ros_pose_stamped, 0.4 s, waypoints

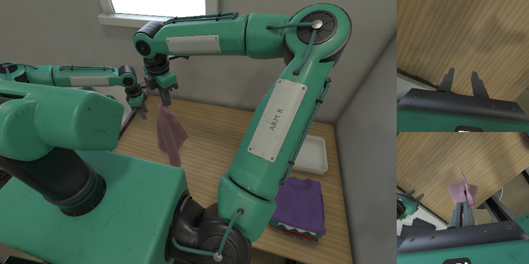R 434 17 409, 0 -1 -100, -56 -83 1, 4. L 564 224 173, -1 -10 -99, -94 -33 5, 38. Base. Camera -28 -255 871, 60 22 -77, 28 -96 -5
right_pose: {position: {x: 0.4345, y: 0.0170, z: 0.4089}, orientation: {x: 0.955, y: -0.296, z: 0.001, w: 0.005}}
right_gripper: {position: 0.0044}
left_pose: {position: {x: 0.5644, y: 0.2243, z: 0.1733}, orientation: {x: 0.816, y: -0.576, z: 0.024, w: 0.045}}
left_gripper: {position: 0.0383}
base: {forward: 0.0000, left: 0.0000, turn_left: 0.000}

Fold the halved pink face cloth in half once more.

right_pose: {position: {x: 0.4216, y: 0.0391, z: 0.4109}, orientation: {x: 0.924, y: -0.382, z: 0.003, w: 0.003}}
right_gripper: {position: 0.0000}
left_pose: {position: {x: 0.5643, y: 0.2240, z: 0.1733}, orientation: {x: 0.813, y: -0.580, z: 0.026, w: 0.048}}
base: {forward: -0.0005, left: 0.0002, turn_left: 0.000}
